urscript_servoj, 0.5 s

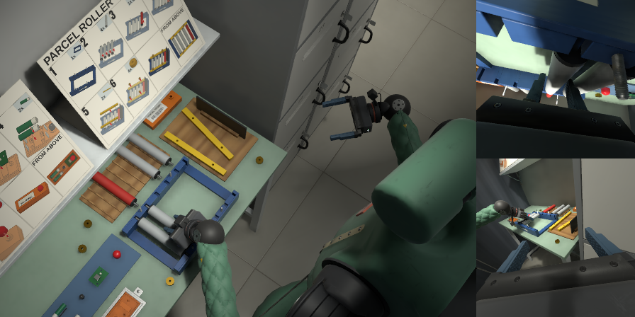R joints -24 -1 39 123 -88 86 -75, 422 -386 197, 64 75 -19, 76 -65 -2, 110. L joints -7 23 -31 118 -14 -68 -133, 589 162 47, 67 7 -74, -10 99 0, 39. Torso joints 934. Base. Camera 129 505 1742, 25 -35 -90, -75 -66 5
servoj([-0.4114, -0.0105, 0.6848, 2.1463, -1.5290, 1.4959, -1.3006]) # right
rq_move(0) # right
servoj([-0.1160, 0.4099, -0.5347, 2.0530, -0.2367, -1.1901, -2.3248]) # left
rq_move(164) # left
set_torso([0.934])
set_base([0.000, 0.000, 0.0000])

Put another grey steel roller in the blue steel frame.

servoj([-0.4105, -0.0096, 0.6847, 2.1472, -1.5294, 1.4958, -1.2981]) # right
servoj([-0.0009, 0.3566, -0.5425, 2.0303, -0.2002, -1.2723, -2.3726]) # left
rq_move(149) # left
set_torso([0.933])
set_base([0.000, 0.000, -0.0001])
